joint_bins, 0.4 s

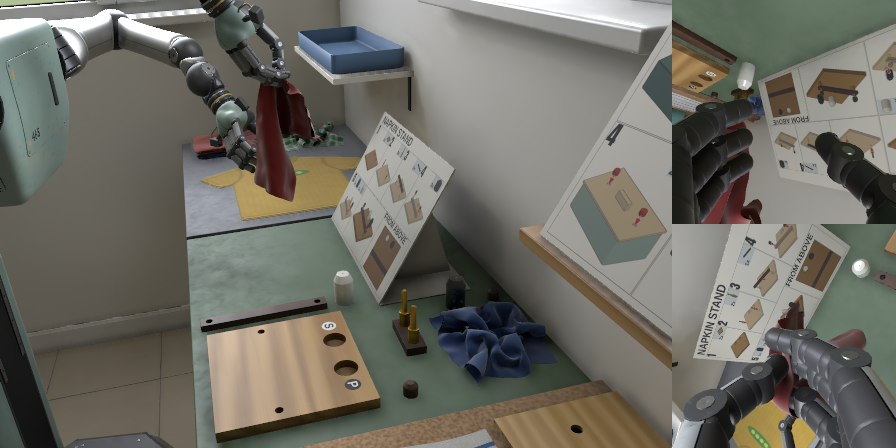R joints 152 2 -118 104 -52 21 -23, 542 63 433, 54 8 -84, -65 -59 -48, 0, tips 0 -6 145, 23 -4 144, 0 9 150, -23 -4 145. L joints 114 85 -124 135 -33 -6 5, 494 218 224, 53 -53 -66, 65 76 -9, 46, tips 0 33 145, 23 -31 147, 0 -31 146, -23 -31 147. Torso joints 730. Base. Camera 561 -1077 662, 6 90 -43, 99 -9 -6

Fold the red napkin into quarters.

132 129 126 126 129 128 115 0 128 128 128 128 128 128 128 128 128 128 128 128 115 156 119 133 155 137 72 94 128 128 128 128 128 128 128 128 128 128 128 128 128 128 128 128
